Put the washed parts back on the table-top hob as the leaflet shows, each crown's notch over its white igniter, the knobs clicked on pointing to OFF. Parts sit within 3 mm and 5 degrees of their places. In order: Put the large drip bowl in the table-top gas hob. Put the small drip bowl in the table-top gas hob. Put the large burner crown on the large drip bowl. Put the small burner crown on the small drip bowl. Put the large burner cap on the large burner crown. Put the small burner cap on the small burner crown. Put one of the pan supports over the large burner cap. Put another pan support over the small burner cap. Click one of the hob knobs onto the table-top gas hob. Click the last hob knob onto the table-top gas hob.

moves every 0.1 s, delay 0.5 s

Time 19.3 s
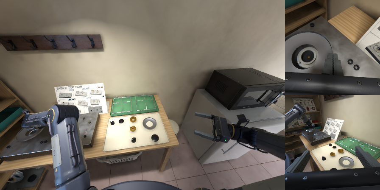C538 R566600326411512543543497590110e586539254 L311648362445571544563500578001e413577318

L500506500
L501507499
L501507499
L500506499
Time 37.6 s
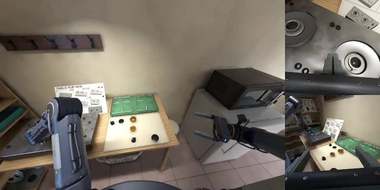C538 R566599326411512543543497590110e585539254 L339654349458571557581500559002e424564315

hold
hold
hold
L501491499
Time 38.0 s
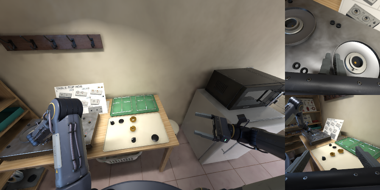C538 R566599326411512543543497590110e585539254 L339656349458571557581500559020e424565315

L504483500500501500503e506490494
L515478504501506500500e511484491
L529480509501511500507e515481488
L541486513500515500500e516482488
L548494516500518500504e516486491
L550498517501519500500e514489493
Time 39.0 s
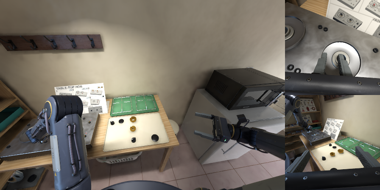C538 R566600326411512543543497590110e585539254 L353647354468571563590500544031e432555309

L550500514501519499504e511496496
L550500515500520499500e511497497
L551499515500520500504e511497498
L551499514501519500500e512498499
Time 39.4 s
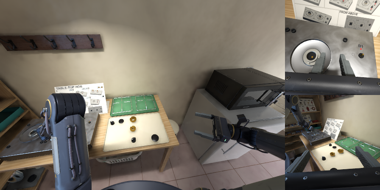C538 R566599326411512543543497590110e585539254 L374647361487570570598500518038e437551306

L550499513501519499503e512499501
L550500513500519499500
L550499513500519500504
L550499513501519500500
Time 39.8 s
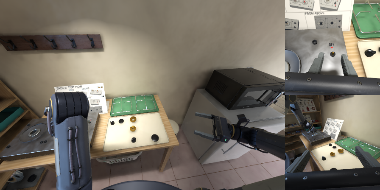C538 R566599326411512543543497590110e585539254 L395647367507570571600500491046e442550305

L550499513501519499504e514504505
L550500513500519499500e515507508
L549499512500519500504e514507507
L549499512501519500500e513507507
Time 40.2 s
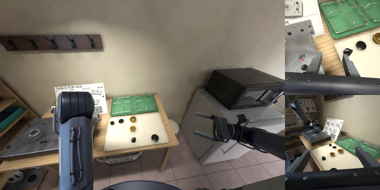C538 R566600326411512543543497590110e585539254 L416647373526569567593500464053e447549305

L550499512501519499503e514509508
L549499512501519499500e514510510
L548500511500519499504e514512511
L546506510500518499500e513516513
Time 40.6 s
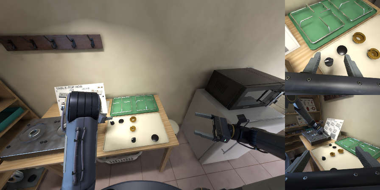C538 R566600326411512543543497590110e585539254 L437647378543569558580500440061e452551307

L540514509500516499500e511520516
L527523506501511500500e507521517
L513528503501505500500e503520516
L504525500e500517513
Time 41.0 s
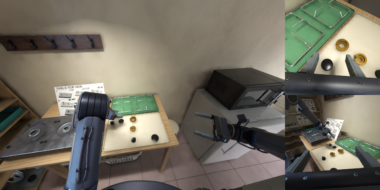C538 R566600326411512543543497590110e585539254 L458647383558568544561500420068e459556311

L501516499e499511509
L499508499500500500500e499506505
Le500503503
hold
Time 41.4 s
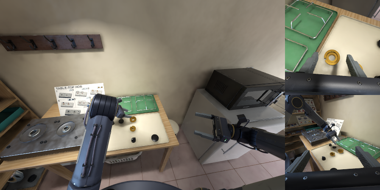C538 R566600326411512543543497590110e585539254 L472654387566568532544500410068e462564317

hold
hold
hold
L499499499
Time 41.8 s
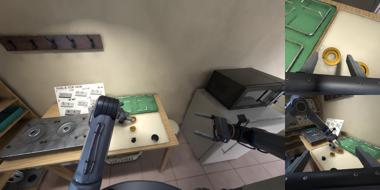C538 R566600326411512543543497590110e585539254 L473661387566568532543500410068e462566319

L498499499
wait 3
L505505501
L510513503
L513522506
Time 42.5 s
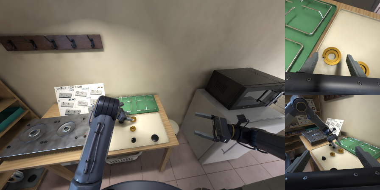C538 R566600326411512543543497590110e585539254 L472661387566568532543500410068e462567319

L513526506
L509524504
L503516501e503514507
L499508499
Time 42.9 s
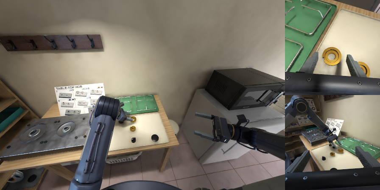C538 R566600326411512543543497590110e585539254 L475663388566568532543500410068e463568320

hold
hold
L500499499500500500460
L500499499500500500460
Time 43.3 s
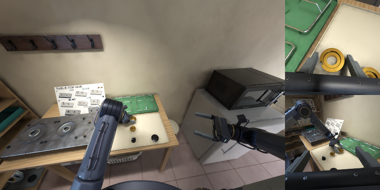C538 R566600326411512543543497590110e585539254 L478673389566568532543500410068e464575324

L500499499500500500460
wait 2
L499499499500500499460
L499499499500500499490
L499499499500500500490
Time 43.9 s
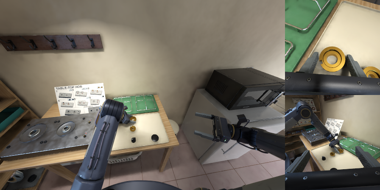C538 R566600326411512543543497590110e585539254 L478673389566568532543500410068e464575324

L499499499500500500490
hold
hold
hold
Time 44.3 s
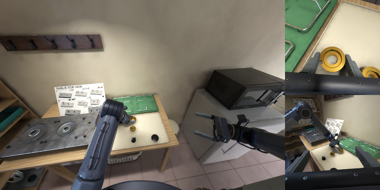C538 R566600326411512543543497590110e585539254 L478673389566568532543500410059e464576324

hold
L500491499
L500481499
L499467500
L498455499e503474482
L492448498501497500500e502470478
L484449497501494500500
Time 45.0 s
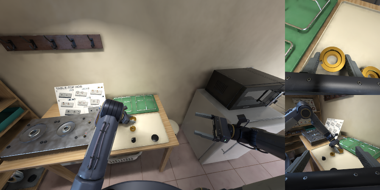C538 R566600326411512543543497590110e585539253 L478672389566568532543499410059e464575324

L470462495500489500500
L458477492500484500500
L450490491500481500500e487485488
L449496491500481500500e488490492
